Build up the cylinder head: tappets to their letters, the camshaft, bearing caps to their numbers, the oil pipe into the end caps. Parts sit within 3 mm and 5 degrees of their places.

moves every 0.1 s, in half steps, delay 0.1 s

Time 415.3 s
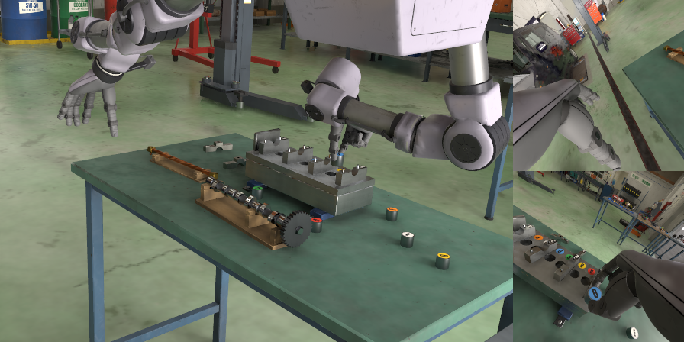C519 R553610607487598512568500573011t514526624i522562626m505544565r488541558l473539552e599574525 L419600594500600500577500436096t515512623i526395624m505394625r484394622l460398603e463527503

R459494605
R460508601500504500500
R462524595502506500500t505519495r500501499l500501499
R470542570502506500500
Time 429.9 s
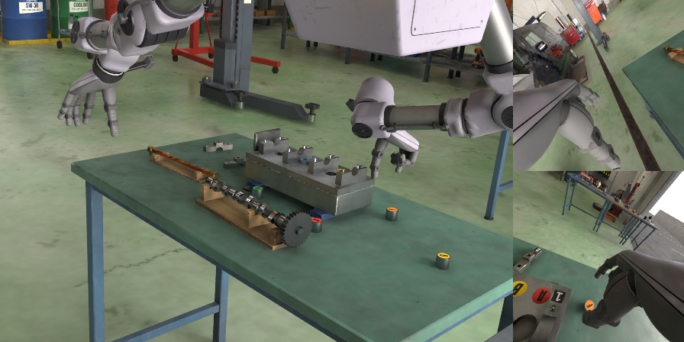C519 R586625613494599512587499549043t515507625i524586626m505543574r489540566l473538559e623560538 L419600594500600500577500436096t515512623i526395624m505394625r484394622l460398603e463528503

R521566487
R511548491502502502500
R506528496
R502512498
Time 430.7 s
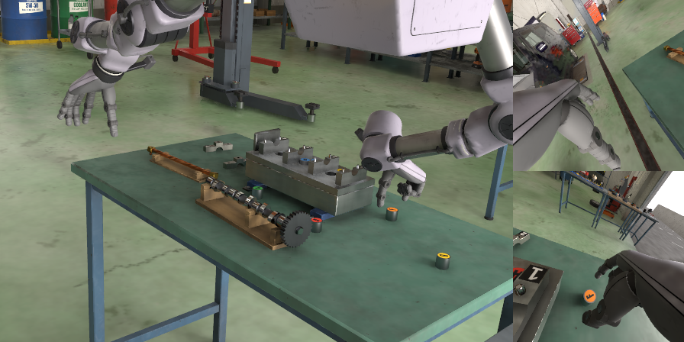C519 R591639610492598515589500546043t515507625i524586626m505543574r489540566l473538559e620564531 L419600594500600500577500436096t515512623i526395624m505394625r484394622l460398603e463528503

R498528500t500507500i499493500
R500520500t500510500i499490500
R500512500t500509500i499490500
Rt500508500i499489500
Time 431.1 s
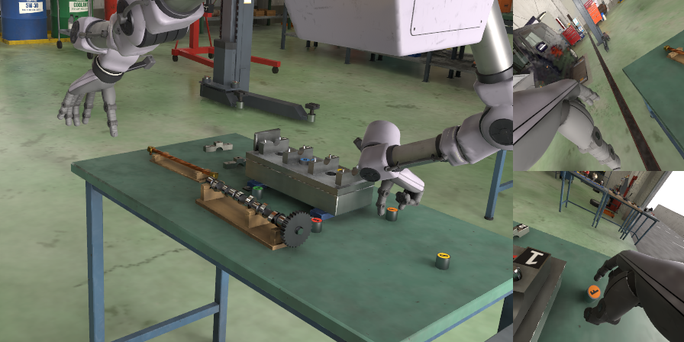C519 R590645610492599515589500546031t515514625i523577626m505543574r489540566l473538559e617566530 L419600594500600500577500436096t515512623i526395624m505394625r484394622l460398603e463528503

R500502500t500507500i499489500
Rt500508500i499489500
Rt500510500i500494500
Rt500502499i500497499
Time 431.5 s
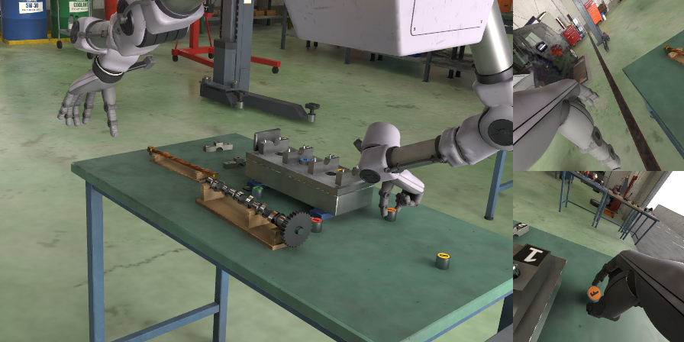C519 R590645610492599515589500546015t515523625i522564626m505543574r489540566l473538559e616566530 L419600594500600500577500436096t515512623i526395624m505394625r484394622l460398603e463528503

R500494500t501506498i499491497m500500499r500500499l500500499
R496464502t502513496i499484494m500500497r500500497l500500497
R491430509500498500500t502518495i498481493
R483402517500496500500i499483493m500500497r500500497l500500498
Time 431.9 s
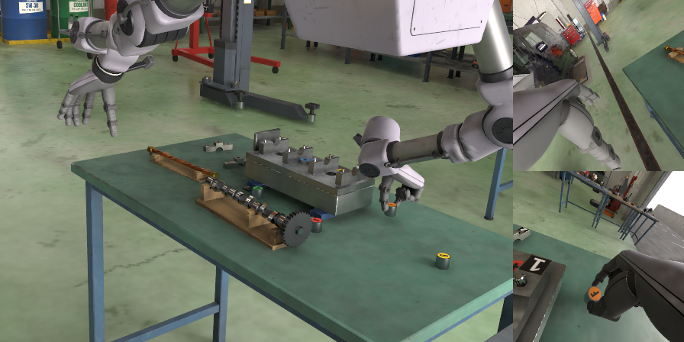C519 R590640610492598515589500546013t514525624i522562625m505544572r489540564l473538557e618565530 L419600594500600500577500436096t515512623i526395624m505394625r484394622l460398603e463528503

R473390522500494500500t503518495i499482493m500500497r500500497l500500498
R460390529500492500500m500500497l500500498
R448402537500490500500m500500497r500500497l500500498
R429424553500490500500
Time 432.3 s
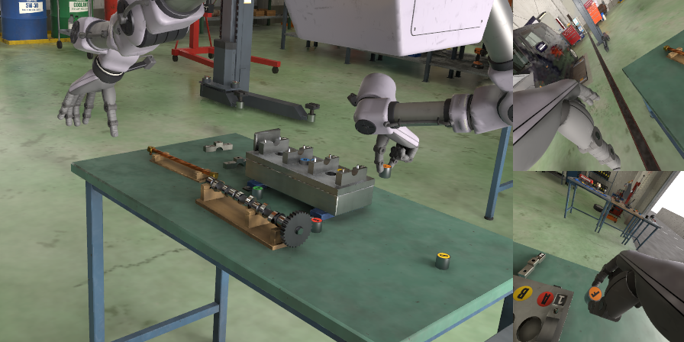C519 R583617616491598515586500551012t513525624i522561625m505544568r489540560l473538555e626558539 L419600594500600500577500436096t515512623i526395624m505394625r484394622l460398603e463528503

R414454566500492500500m500500497r500501497l500501498
R400472573500492500500
R398482573500492500500t504518495m500500497r500501498l500501498
R400486573500492500500
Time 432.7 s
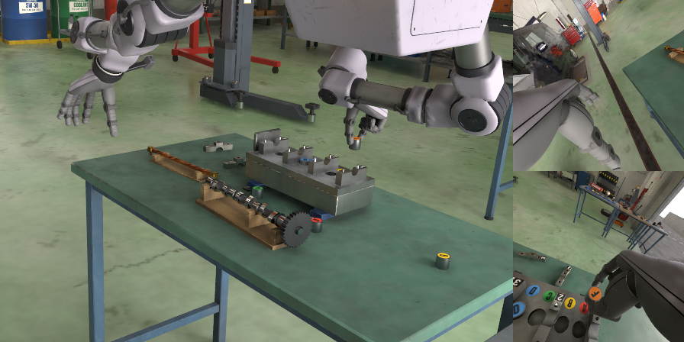C519 R564607630490598514583500556012t513525624i522561625m505544565r488541557l473539553e609565549 L419600594500600500577500436096t515512623i526395624m505394625r484394622l460398603e463528503

R401486575500492500500
R400486573502492500500t505518495m500501499r500501499l500501499
R400492573502492500500
R406518568502490500500
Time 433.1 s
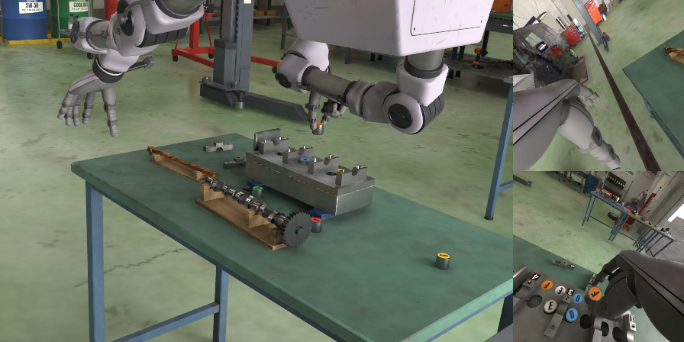C519 R543604646489599513579501561012t514525624i522561625m505544563r488542556l472539551e580569558 L419600594500600500577500436096t515512623i526395624m505394625r484394622l460398603e463528503

R420544561502490500500
R441564544502492500500
R458572529502494500500
R477564516
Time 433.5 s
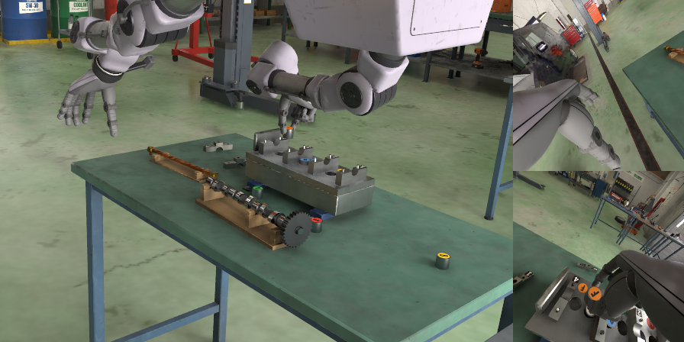C519 R527614658489599512575500566013t515525624i522561625m505545563r488543555l472540551e558564565 L419600594500600500577500436096t515512623i526395624m505394625r484394622l460398603e463528503

R491548509502498502500
R498528502
R500510500
hold
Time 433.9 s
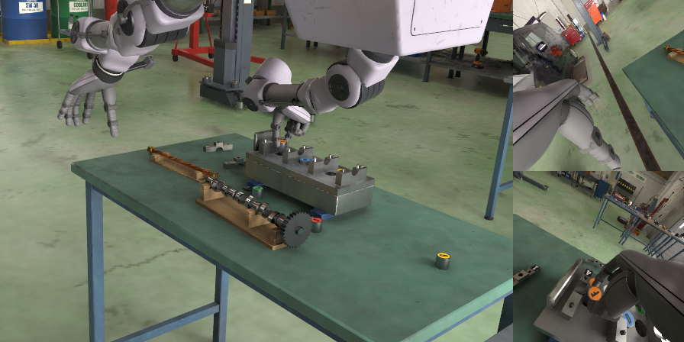C519 R525622660488598513574500567013t515525624i522561625m505545563r488543555l472540551e552561567 L419600594500600500577500436096t515512623i526395624m505394625r484394622l460398603e463528503

hold
hold
R500502500
R498504502
R498506502
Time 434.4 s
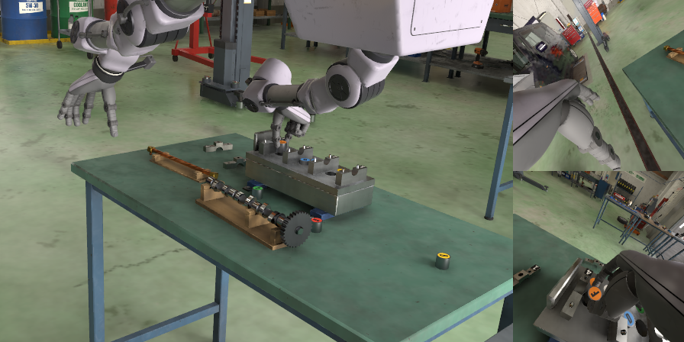C519 R525623660488598513574500567013t515525624i522561625m505545563r488543555l472540551e552561567 L419600594500600500577500436096t515512623i526395624m505394625r484394622l460398603e463528503

R498508502
R500510500
R500510500
R500512500
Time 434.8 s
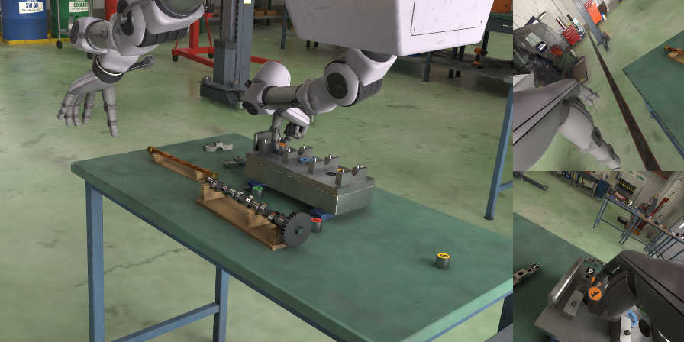C519 R524624660488598513574500567013t515525624i522561625m505545563r488543555l472540551e551560567 L419600594500600500577500436096t515512623i526395624m505394625r484394622l460398603e463528503

R500512500
R500510500
R500510500
hold
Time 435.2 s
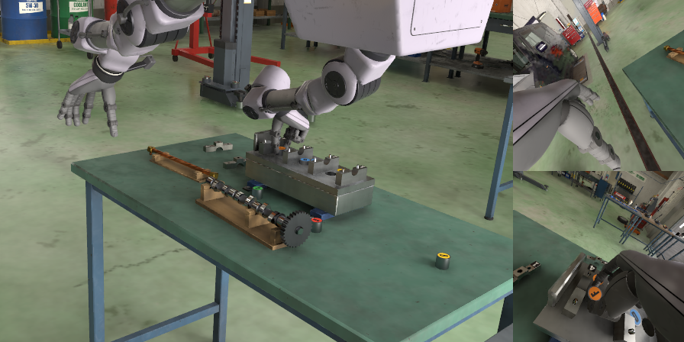C519 R524627660488598513574500567013t515525624i522561625m505545563r488543555l472540551e550560567 L419600594500600500577500436096t515512623i526395624m505394625r484394622l460398603e463528503

R500500500
hold
hold
hold
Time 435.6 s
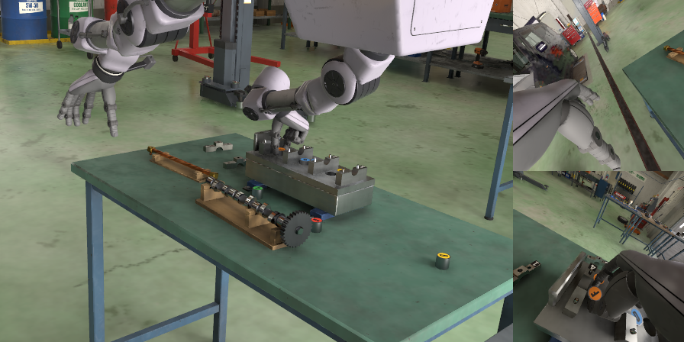C519 R524627660488598513574500567013t515525624i522562625m505545563r488543555l472540551e550560567 L419600594500600500577500436096t515512623i526395624m505394625r484394622l460398603e463528503

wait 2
Rt503517496i498483494
Rt501508498i499492497
R500498500t500499500i500499500
Ri500501500
R500496500
Rt501500500i500501500
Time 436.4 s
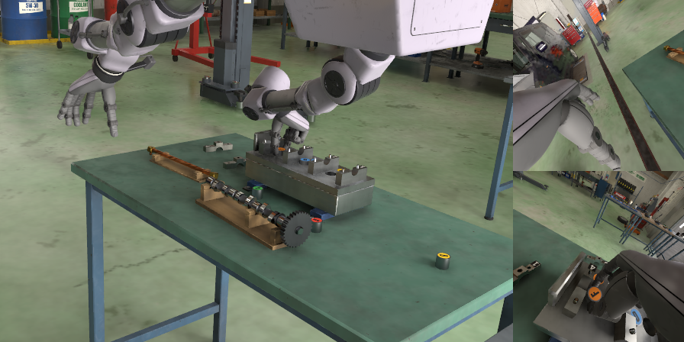C519 R524627660488598513574500567015t514523624i522563626m505545563r488543555l472540551e550560567 L419600594500600500577500436096t515512623i526395624m505394625r484394622l460398603e463528503

Rt500499500i500501500
Rt500495500i500506500m500500501r500500501l500500501
Rt500495500i501508500m500499505r500499505l500499504
Rt500497500m500498507l500499504
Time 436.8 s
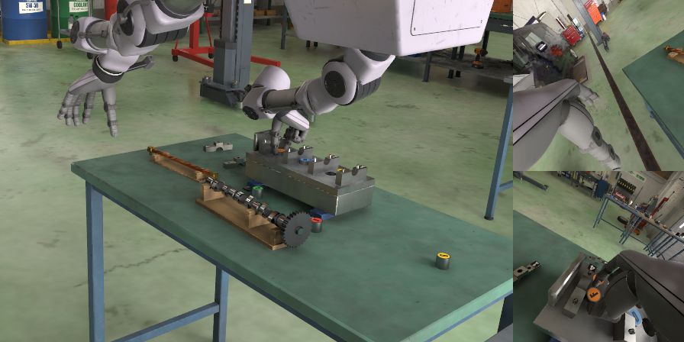C519 R524627660488598513574500567018t515522624i522566626m505545563r488543556l472540551e550560567 L419600594500600500577500436096t515512623i526395624m505394625r484394622l460398603e463528503

R500496500t501500500m500499507r500499505l500499505
R500472500t500502500m500500506r500499505l500499504
R500446500r500499505l500499504
R500432500t500501500
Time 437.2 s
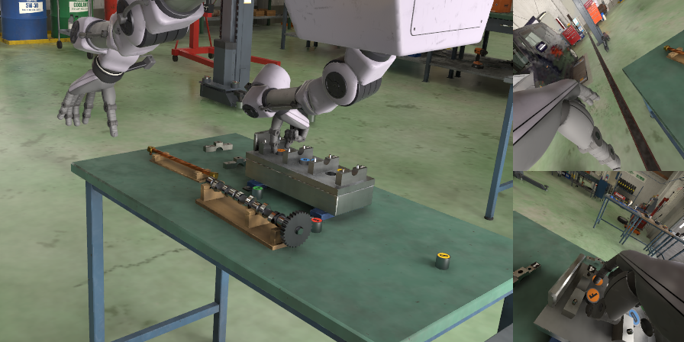C519 R524624660488598513574500567023t515519624i523572626m505543572r489541562l473538557e551560567 L419600594500600500577500436096t515512623i526395624m505394625r484394622l460398603e463528503

R500434500m500500501
R500446500
R500462500
R500480500
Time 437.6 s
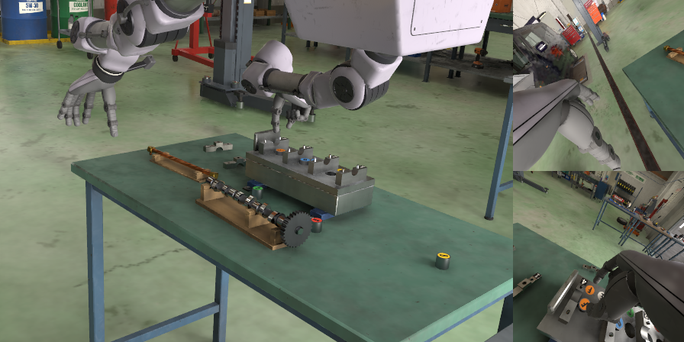C519 R524611660488598513574500567022t515520624i523572626m505543574r489541566l473538559e554562567 L419600594500600500577500436096t515512623i526395624m505394625r484394622l460398603e463528503

hold
hold
hold
B496502496
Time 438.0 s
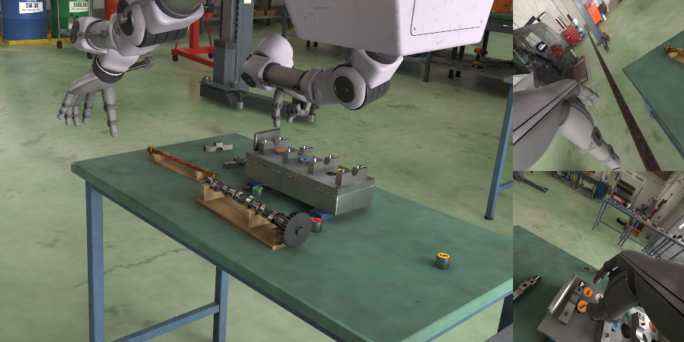C519 R524608660488598513574500567022t515520624i523572626m505543574r489541566l473538559e555562567 L419600594500600500577500436096t515512623i526395624m505394625r484394622l460398603e463528503

B485507483
B471513468
B462518459
B462518460
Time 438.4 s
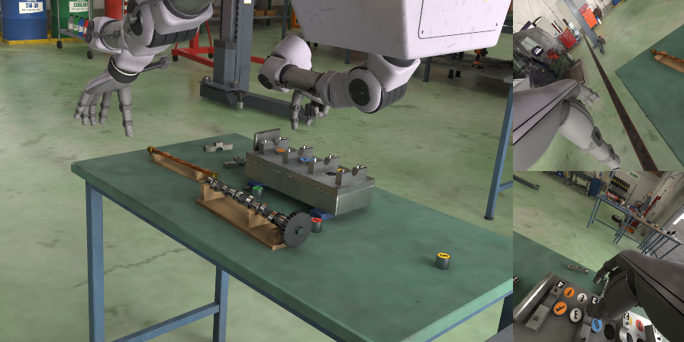C519 R541608653489598514579500562022t515520624i523572626m505543574r489541566l473538559e562561560 L431600594500600500572500431096t515512623i526395624m505394625r484394622l460398603e467528501

B472513470
B486506485
hold
hold
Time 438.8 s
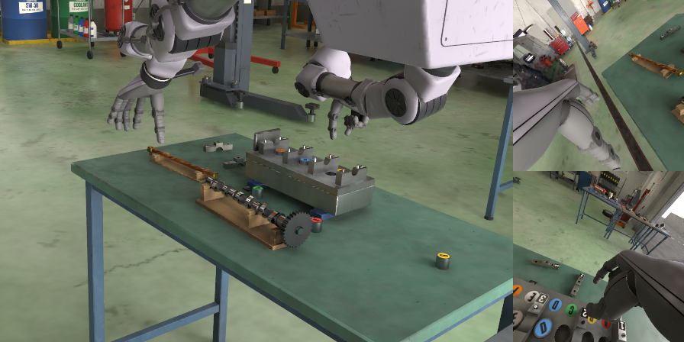C519 R559609642490598514583500556022t515520624i523572626m505543574r489541566l473538559e576562546 L446601591500600500567500426096t515512623i526395624m505394625r484394622l460398603e476528495

hold
hold
hold
hold
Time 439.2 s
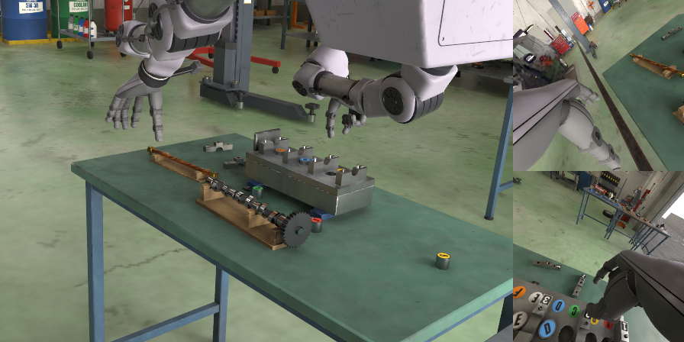C519 R558608643490598514583500556022t515520624i523572626m505543574r489541566l473538559e575562546 L444600591500600500567500426096t515512623i526395624m505394625r484394622l460398603e476528495

R492510470498484496500t500497500i500503500
R484520439497466492500t500493500i501507500
R480530415497454490500t500490500i501510500
R476532407495450490500t500490500i501510500
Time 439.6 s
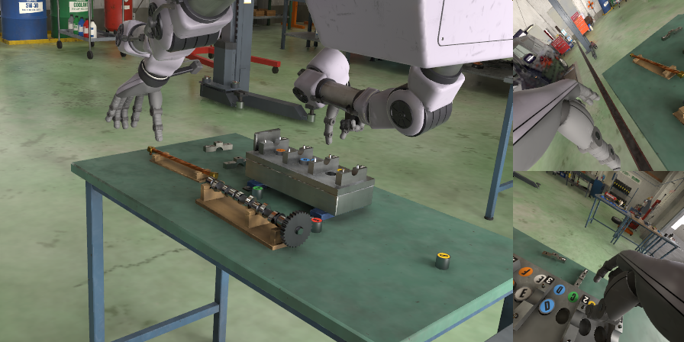C519 R556611634492599512572498569029t515516624i523577626m505543574r489541566l473538559e578566540 L444600591500600500567500426096t515512623i526395624m505394625r484394622l460398603e476528495

R474534403495446488500
R474534401495444488500
R473534399495444488500
R473536399495444488500
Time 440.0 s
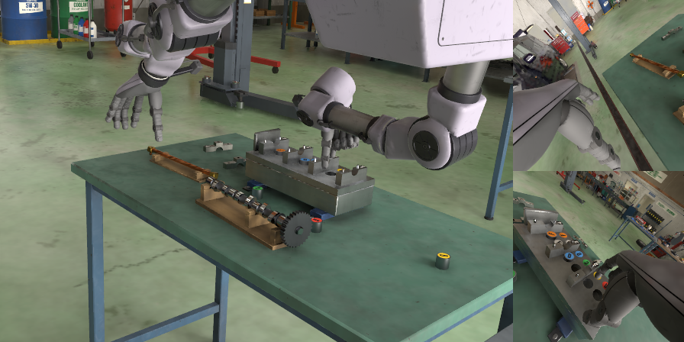C519 R550618613497600506538496592041t515508624i524585626m505543574r489541566l473538559e585575520 L444600591500600500567500426096t515512623i526395624m505394625r484394622l460398603e476528495

R474542407495446488500
R477548417493448488500
R482556437495452490500
R487560455495460492500
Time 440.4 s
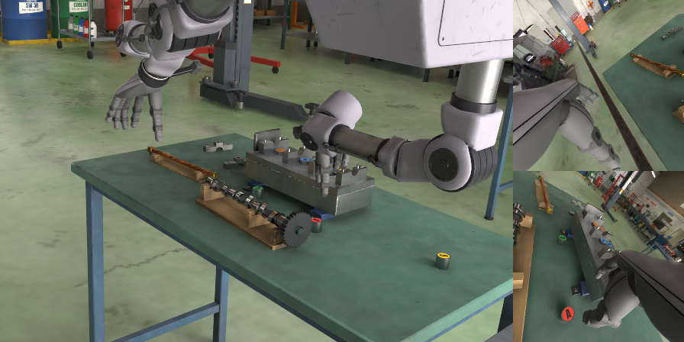C519 R545628594505600502499498600041t515508624i524585626m505543574r489541566l473538559e588578501 L444600591500600500567500426096t515512623i526395624m505394625r484394622l460398603e476528495

R494554472496472494500
R497540484498482498500
R498522494
R500508498500498500500
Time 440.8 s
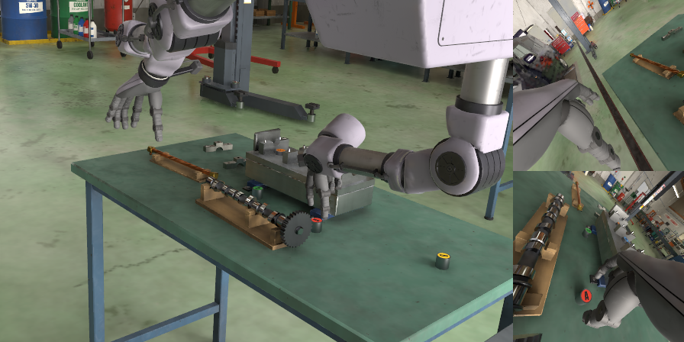C519 R544638588509600502479500598041t515508624i524585626m505543574r489541566l473538559e589578496 L444600592500600500567500426096t515512623i526395624m505394625r484394622l460398603e476528495

hold
hold
R500516500t500504500i500498500
R500530500t500507500i499495500
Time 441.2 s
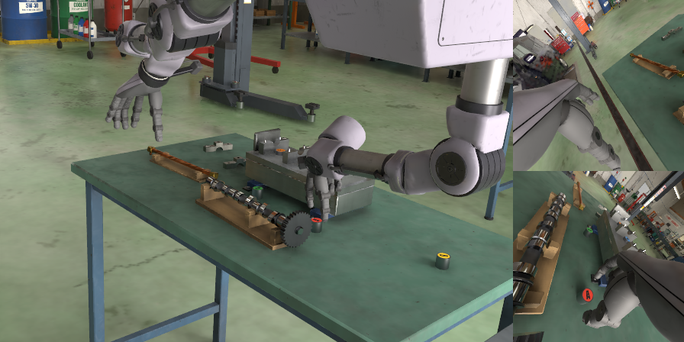C519 R543639588509600502479500598041t515508624i524585626m505543574r489541566l473538559e589578496 L445600592500600500567500426096t515512623i526395624m505394625r484394622l460398603e476528495

R500528500t500510500i499492500
R502520500t500510500i499490500
R502512500t500508500i499490500
R500506500t500507500i499489500
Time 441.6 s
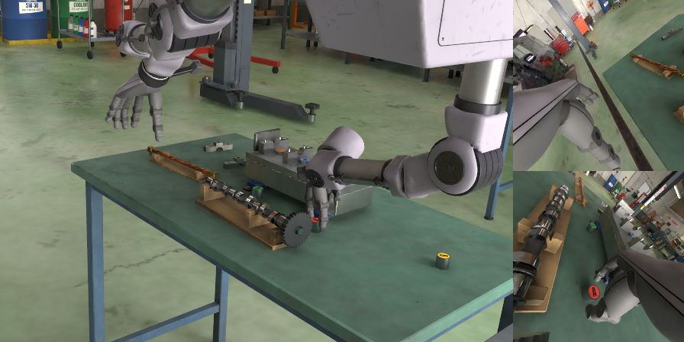C519 R544644588509600502479500598025t515519624i523575626m505543574r489541566l473538559e589578497 L444600592500600500567500426096t515512623i526395624m505394625r484394622l460398603e476528495

Rt500508500i499489500
Rt500509500i499494500
Rt500505500i499494500
Rt501502499i500494498
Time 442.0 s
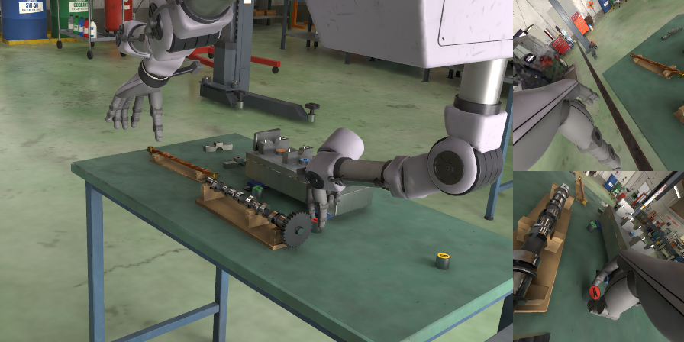C519 R544645588509600502479500598013t515527625i522566626m505543574r489541566l473538559e589578497 L444600592500600500567500426096t515512623i526395624m505394625r484394622l460398603e476528495

R500494502t501508498i499487496m500500498r500500498l500500498
R502466506500506500500t502516495i499482493m500500497r500500497
R507432512500516500500t502519495m500500497l500500497
R512404523500532500500t503520494i498482493m500500497r500500497
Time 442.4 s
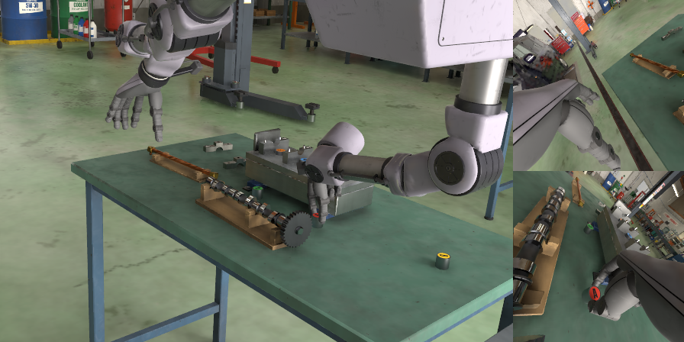C519 R544640589508600502483500598011t514526624i522562625m505543571r489541563l473538558e589578497 L445600591500600500567500426096t515512623i526395624m505394625r484394622l460398603e476528495

R516392535500544500500m500500497r500500497l500500498
R521386547500552500500t505519495m500500497l500500498
R528392556500554498500t505518495m500500497r500501497l500500498
R537410572500554498500
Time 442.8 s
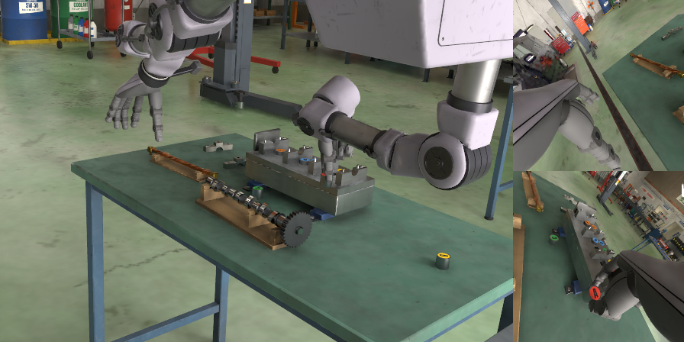C519 R548617596508600499515500599011t513527624i522562625m505543568r489541560l473538555e586578503 L444600592500600500567500426096t515512623i526395624m505394625r484394622l460398603e476528495

R546434587498556498500t504519495m500500497r500501497l500501498
R546476589498556498500
R541512578500554498500
R527548552500548498500t505519495m500501498r500501499l500501498
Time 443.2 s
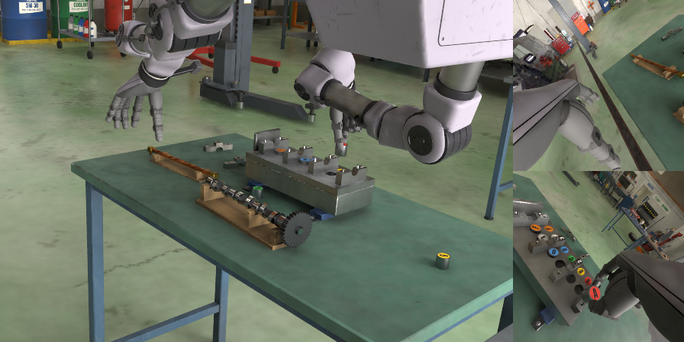C519 R558607614507600495554501584011t513527624i522562625m505543565r488542557l473539553e584574524 L445600592500600500567500426096t515512623i526395624m505394625r484394622l460398603e476528495

R516570529502538498500
R507564512502524500500
R502550504500514500500
R500526504
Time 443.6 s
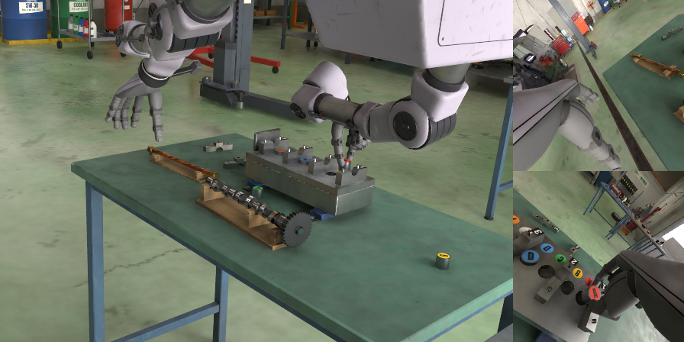C519 R561620620506600493573500568012t514527624i522562625m505544563r488543556l472539551e579570533 L444600591500600500567500426096t515512623i526395624m505394625r484394622l460398603e476528495

hold
R500500500502500500500
hold
hold
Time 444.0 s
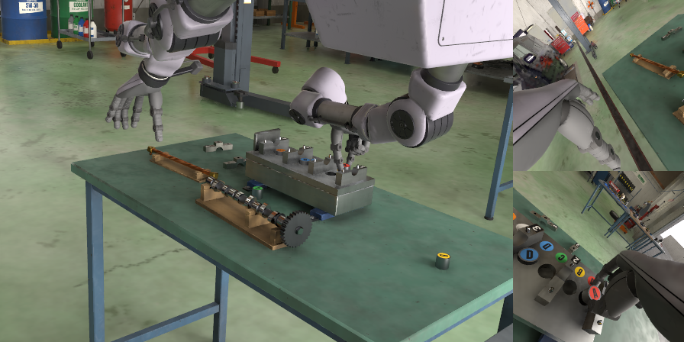C519 R561622620506600494574500567012t514527624i522562625m505544563r488543556l472539551e577569533 L445600592500600500567500426096t515512623i526395624m505394625r484394622l460398603e476528495

hold
R498502500
R496504498
R498506498
R500508500
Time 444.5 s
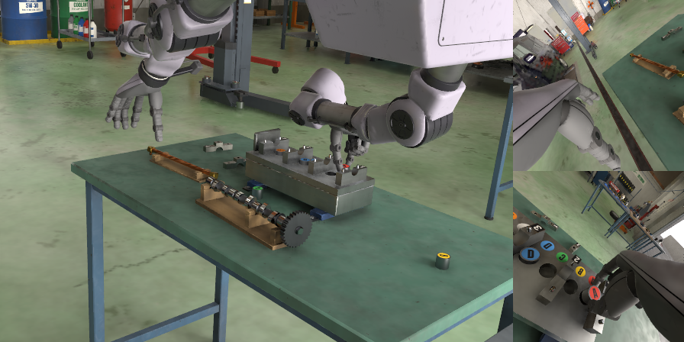C519 R561623620506600494574500567012t514527624i522562625m505544563r488543556l472539551e577569533 L444600592500600500567500426096t515512623i526395624m505394625r484394622l460398603e476528495

R502510500
R500512500
R500512500
R500510502
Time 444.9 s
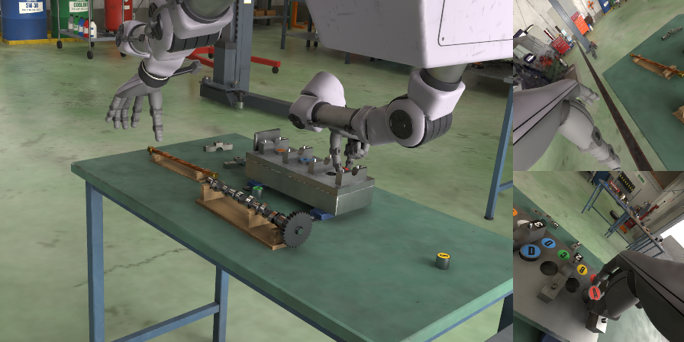C519 R561625620506600493574500567012t514527624i522562625m505544563r488543556l472539551e577569533 L444600592500600500567500426096t515512623i526395624m505394625r484394622l460398603e476528495

R500510502
R500508500
R500506500
R500502500
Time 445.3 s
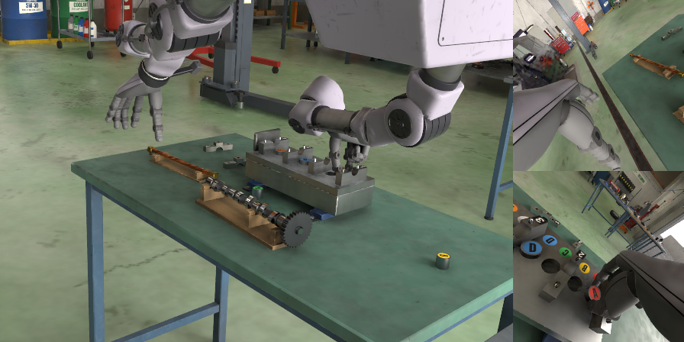C519 R561627620506600494574500567012t514527624i522562625m505544563r488543556l472539551e576569533 L444600592500600500567500426096t515512623i526395624m505394625r484394622l460398603e476528495

hold
hold
Rt503510498i499491498
R500500500t500499500i500499500
R500498500i500501500
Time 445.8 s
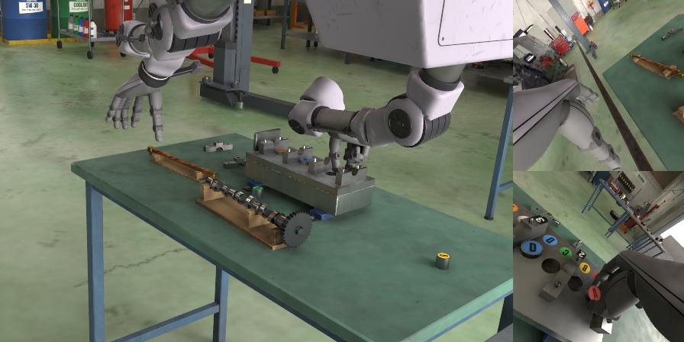C519 R561627620506600494574500567012t514526624i522563625m505544563r488543556l472539551e576569533 L445600592500600500567500426096t515512623i526395624m505394625r484394622l460398603e476528495

hold
Rt500500499i500501500
Rt500499500
Rt500495500i500505500m500500501
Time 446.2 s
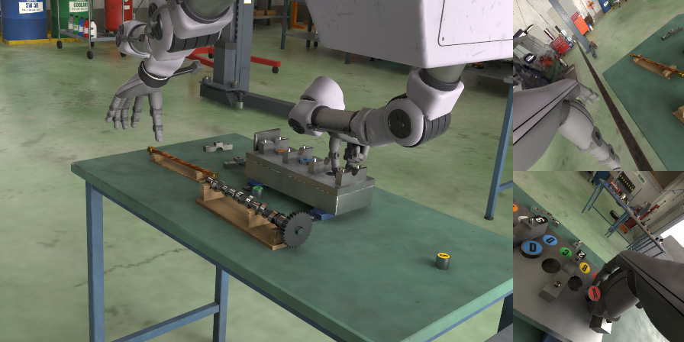C519 R561627620506600494574500567015t514524624i522565626m505544563r488543556l472539551e576569533 L444600591500600500567500426096t515512623i526395624m505394625r484394622l460398603e476528495

Rt501494500i501508499m500499505r500498505l500499504
Rt501497500i501506500m500498507r500499505l501498505
Rt501502500i500502500m500499507r500499505l501498505
R501480492500502500500t500499500i500503500m500501506r500499505l500499504
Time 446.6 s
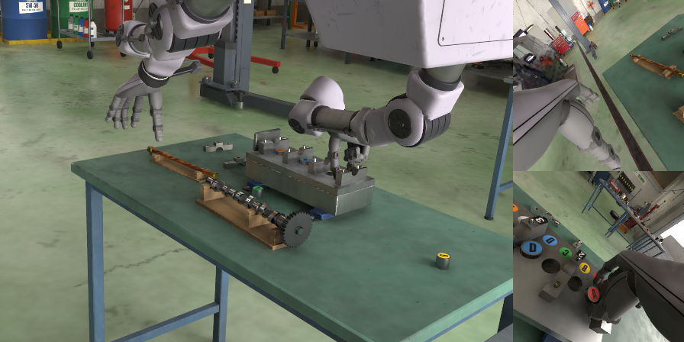C519 R561627620506600494574500567023t515519624i523571625m505543567r488541560l473538554e576569533 L444600592500600500567500426096t515512623i526395624m505394625r484394622l460398603e476528495

R501452482502504502500t500495500i500506500m500501504r500499505l500500503
R507436459504510502500t500491500i501509500
R517436429506516504500t500490500i501510500m500500501l500500501
R534460412506518504500t500492500i501508500l500500501
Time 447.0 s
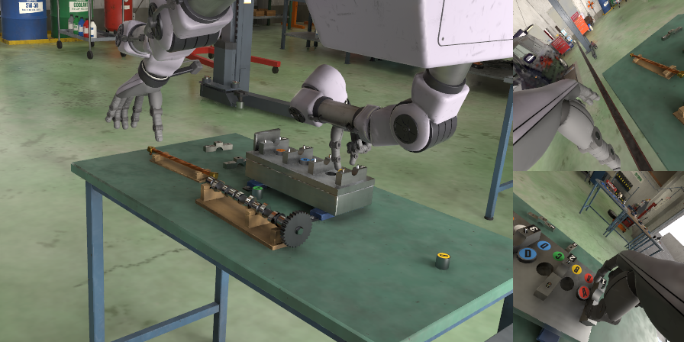C519 R561618615505600495577499564030t515516624i523577626m505543573r489540566l473537559e579571530 L444600592500600500567500426096t515512623i526395624m505394625r484394622l460398603e476528495

R554494406508520503500
R568518407508520505500
R576532409506520506500
R575536415506520504500
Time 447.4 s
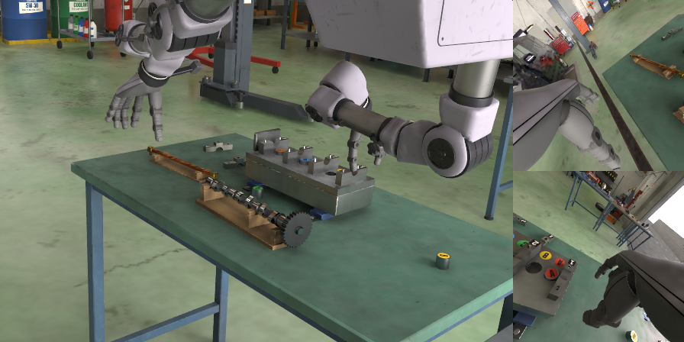C519 R571614596501600502585498552041t515508624i524585626m505543574r489540566l473537559e593577513 L444600592500600500567500426096t515512623i526395624m505394625r484394622l460398603e476528495

R575538415508520503500
R573540415508518503500
R573542413506518504500
R567544414506518504500
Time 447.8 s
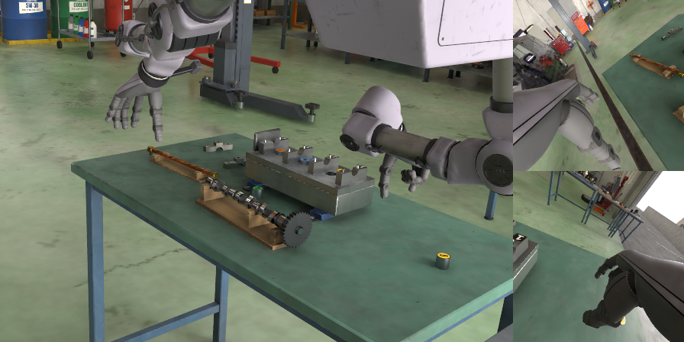C519 R587622577498600508592498539041t515508624i524585626m505543574r489540566l473537559e610575495 L444600591500600500567500426096t515512623i526395624m505394625r484394622l460398603e476528495

R559546418508518505500
R553546422506516504500
R546540433504514504500
R533534450504510502500
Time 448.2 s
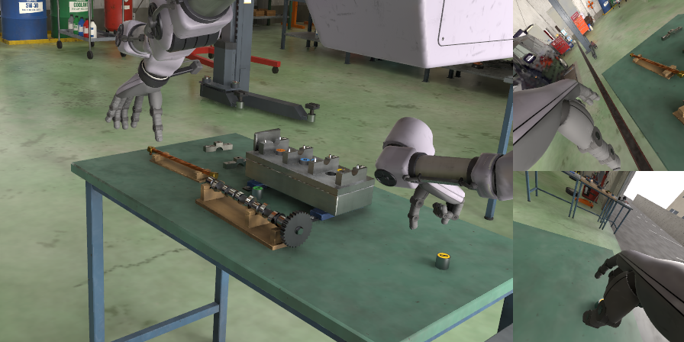C519 R600632559497599514596499527041t515508624i524585626m505543574r489540566l473537559e621569478 L445600591500600500567500426096t515512623i526395624m505394625r484394622l460398603e476528495

R524530466504508502500
R511520483
R504508494
hold
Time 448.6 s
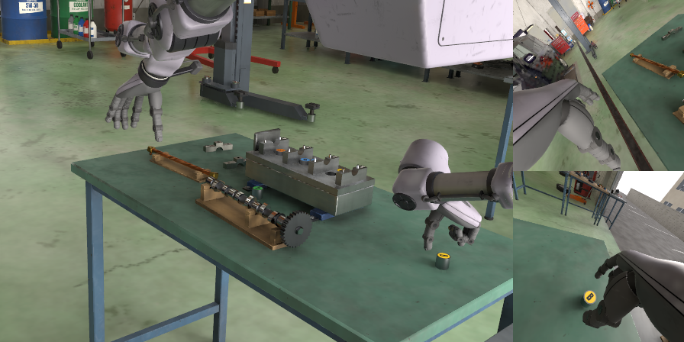C519 R606639551496598517598500521041t515508624i524585626m505543574r489540566l473537559e623566471 L444600591500600500567500426096t515512623i526395624m505394625r484394622l460398603e476528495

hold
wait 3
R500498502
hold
R500500502
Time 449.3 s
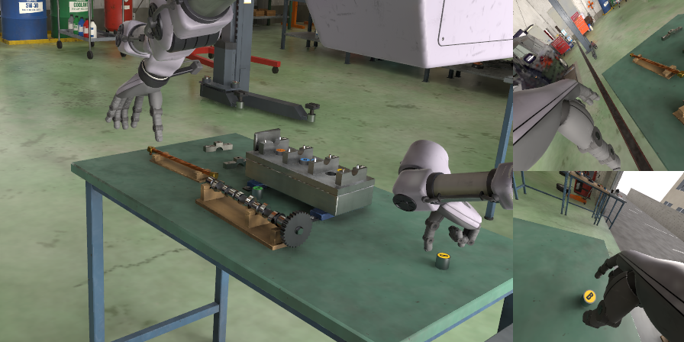C519 R606639551496598517598500521041t515508624i524585626m505543574r489540566l473537559e623566471 L444600591500600500567500426096t515512623i526395624m505394625r484394622l460398603e476528495

hold
hold
R498516500t501503500i500498500
R498532500t500506500i499494500
R498532498t500509500i499491500
